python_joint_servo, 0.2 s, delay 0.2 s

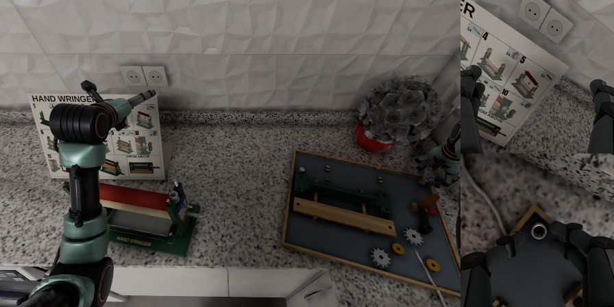R joints 43 41 41 20 -79 124, 557 -681 54, 13 -25 -96, -89 -45 0, 30, tips 0 -24 146, 12 23 147, -12 22 147. L joints 22 11 122 4 -83 125, 633 286 285, 87 7 -49, 29 -87 40, 126, tips 0 75 145, 12 -74 147, -12 -74 147. Torso joints 798. Base. Head 0 49. Camera 132 -2 657, 66 0 -75, 0 -100 0
right.servo_j([0.756, 0.723, 0.720, 0.341, -1.370, 2.167])
right.gripper.move(0.030)
right.move_thumb(0.000, -0.024, 0.146)
right.move_index(0.012, 0.023, 0.147)
right.move_middle(-0.012, 0.022, 0.147)
left.servo_j([0.379, 0.183, 2.131, 0.071, -1.447, 2.190])
left.gripper.move(0.126)
left.move_thumb(0.000, 0.075, 0.145)
left.move_index(0.012, -0.074, 0.147)
left.move_middle(-0.012, -0.074, 0.147)
torso.move(0.798)
base.move(0.000, 0.000, 0.000)
head.move(0.001, 0.850)

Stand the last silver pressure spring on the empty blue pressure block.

right.servo_j([0.796, 0.705, 0.618, 0.315, -1.300, 2.141])
left.servo_j([0.378, 0.183, 2.132, 0.071, -1.448, 2.190])
head.move(-0.002, 0.850)
